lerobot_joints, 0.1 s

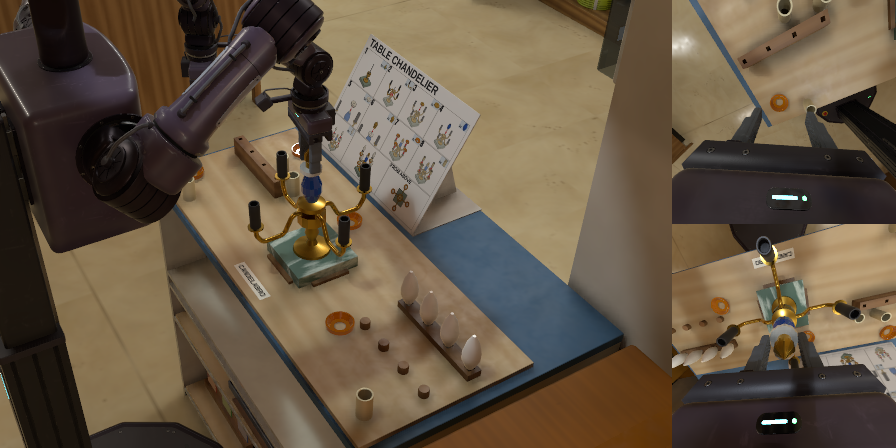R joints 131 2 -131 97 -46 36 12, 470 -1 1061, 0 0 -100, 13 99 0, 40. L joints 126 72 -132 113 -79 7 -82, 412 365 1008, 0 0 -100, -49 -87 0, 63. Torso joints 793. Base. Camera -199 -1228 2022, 40 67 -62, 86 -50 1
{"right_j1.pos": 130.9, "right_j2.pos": 2.3, "right_j3.pos": -131.3, "right_j4.pos": 97.4, "right_j5.pos": -46.1, "right_j6.pos": 35.8, "right_j7.pos": 11.7, "right_grip.pos": 36, "left_j1.pos": 125.7, "left_j2.pos": 72.1, "left_j3.pos": -131.9, "left_j4.pos": 112.9, "left_j5.pos": -78.9, "left_j6.pos": 6.6, "left_j7.pos": -81.8, "left_grip.pos": 57, "t1.pos": 792.5, "forward.pos": 0.0, "left.pos": 0.0, "turn_left.pos": 0.0}

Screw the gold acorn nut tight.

{"right_j1.pos": 130.7, "right_j2.pos": 2.5, "right_j3.pos": -131.1, "right_j4.pos": 97.4, "right_j5.pos": -46.7, "right_j6.pos": 35.7, "right_j7.pos": -14.8, "right_grip.pos": 36, "left_j1.pos": 125.8, "left_j2.pos": 72.1, "left_j3.pos": -131.8, "left_j4.pos": 113.0, "left_j5.pos": -79.0, "left_j6.pos": 6.6, "left_j7.pos": -81.8, "left_grip.pos": 57, "t1.pos": 791.9, "forward.pos": 0.0, "left.pos": 0.0, "turn_left.pos": 0.0}
